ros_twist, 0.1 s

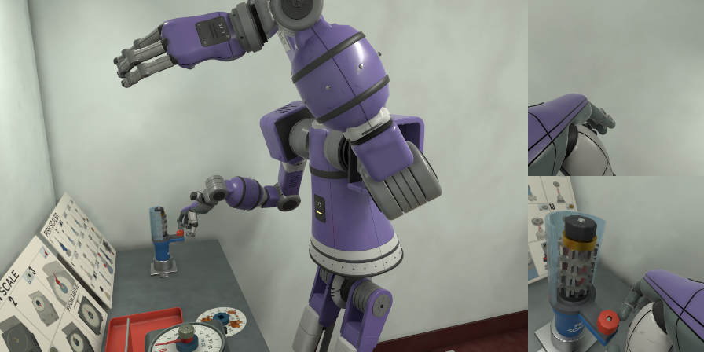R 326 -427 120, 30 8 -95, 25 -97 0, 17, tips 17 25 107, 17 70 108, 7 43 74, -10 41 66. L 507 245 677, 32 -86 -40, -93 -36 3, 96, tips 15 12 123, 21 -106 124, 4 -106 125, -13 -107 122. Base. Camera 629 865 648, -42 -88 -24, -90 43 -1

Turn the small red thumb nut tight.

right_twist: {linear: {x: 0.058, y: -0.038, z: 0.002}, angular: {x: 0.00, y: 0.00, z: 0.00}}
right_gripper: {position: 0.017}
right_thumb: {thumb_x: 0.000, thumb_y: 0.000, thumb_z: 0.000}
right_index: {index_x: 0.000, index_y: 0.000, index_z: 0.000}
right_middle: {middle_x: 0.000, middle_y: 0.000, middle_z: 0.000}
right_ring: {ring_x: 0.000, ring_y: 0.000, ring_z: 0.000}
left_twist: {linear: {x: 0.000, y: 0.000, z: 0.000}, angular: {x: 0.00, y: 0.00, z: 0.00}}
left_gripper: {position: 0.096}
left_thumb: {thumb_x: 0.000, thumb_y: 0.000, thumb_z: 0.000}
left_index: {index_x: 0.000, index_y: 0.000, index_z: 0.000}
left_middle: {middle_x: 0.000, middle_y: 0.000, middle_z: 0.000}
left_ring: {ring_x: 0.000, ring_y: 0.000, ring_z: 0.000}
cmd_vel: {linear: {x: 0.000, y: 0.000}, angular: {z: 0.00}}
